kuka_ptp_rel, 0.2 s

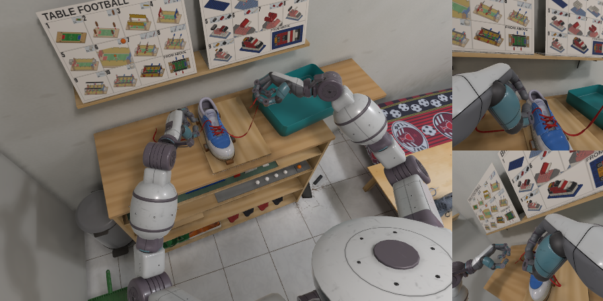R joints 84 43 -29 105 88 -54 53, 791 -90 1075, -10 91 -41, 99 14 5, 0, tips 24 50 133, 29 65 136, 9 56 79. L joints 72 32 -17 110 50 -63 41, 839 133 977, 26 -64 -72, -95 -2 -33, 1, tips 24 -42 134, 27 -74 135, 9 -54 93. Torso joints 315. Base. Camera 176 271 1826, 51 -20 -84, -37 -93 0

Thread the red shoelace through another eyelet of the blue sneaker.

R: PTP_REL {A1 2.78, A2 0.62, A3 -4.61, A4 1.43, A5 -10.95, A6 -2.55, A7 2.17}
L: PTP_REL {A1 0.06, A2 -0.13, A3 -0.14, A4 -0.05, A5 -0.18, A6 -0.01, A7 0.06}
L: GRIP(1.1)
